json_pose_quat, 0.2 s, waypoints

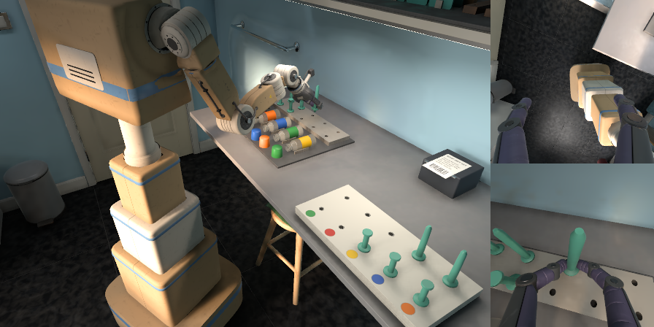R 565 -373 84, 69 -17 -71, -24 -97 0, 12, tips 0 -15 145, 0 14 147. L 272 215 200, 0 0 -100, 0 -100 0, 126, tips 0 75 146, 0 -74 147. Base. Camera -563 -919 671, 64 52 -57, 61 -79 -4
{"right": {"position": [0.565, -0.373, 0.084], "rotation": [0.046, 0.916, -0.114, 0.381], "gripper": 0.012, "thumb": [0.000, -0.015, 0.145], "index": [0.000, 0.014, 0.147]}, "left": {"position": [0.272, 0.215, 0.200], "rotation": [0.001, 1.000, 0.000, -0.002], "gripper": 0.126, "thumb": [0.000, 0.075, 0.146], "index": [0.000, -0.074, 0.147]}, "base": [0.000, 0.000, 0.000]}

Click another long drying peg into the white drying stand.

{"right": {"position": [0.529, -0.411, 0.092], "rotation": [0.064, 0.912, -0.159, 0.373], "gripper": 0.000, "thumb": [0.000, -0.004, 0.141], "index": [0.000, -0.004, 0.138]}, "left": {"rotation": [0.000, 1.000, 0.000, -0.001]}}
